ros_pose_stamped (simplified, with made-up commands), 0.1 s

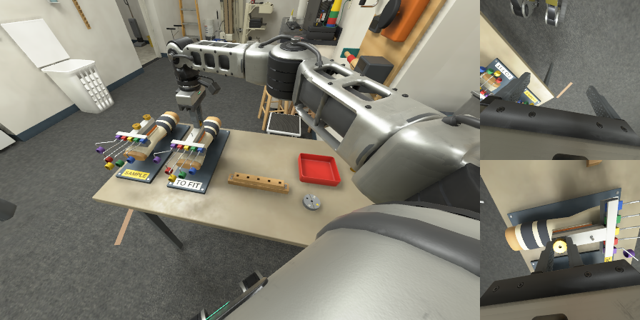R 599 -160 956, 0 0 -100, -75 66 0, 24. L 334 227 1095, 0 0 -100, 0 100 0, 110. Base. Head -31 47. Camera 108 -41 1279, 59 -35 -73, -51 -86 0
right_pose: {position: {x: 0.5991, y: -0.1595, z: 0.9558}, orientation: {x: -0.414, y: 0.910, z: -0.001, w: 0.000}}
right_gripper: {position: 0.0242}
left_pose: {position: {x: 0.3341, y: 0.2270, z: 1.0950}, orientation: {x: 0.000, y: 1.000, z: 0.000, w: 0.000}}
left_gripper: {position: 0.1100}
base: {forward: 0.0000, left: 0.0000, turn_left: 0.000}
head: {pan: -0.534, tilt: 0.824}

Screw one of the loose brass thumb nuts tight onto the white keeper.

right_gripper: {position: 0.0392}
left_pose: {position: {x: 0.3343, y: 0.2272, z: 1.0949}, orientation: {x: 0.000, y: 1.000, z: 0.000, w: 0.000}}
base: {forward: -0.0002, left: 0.0000, turn_left: 0.000}
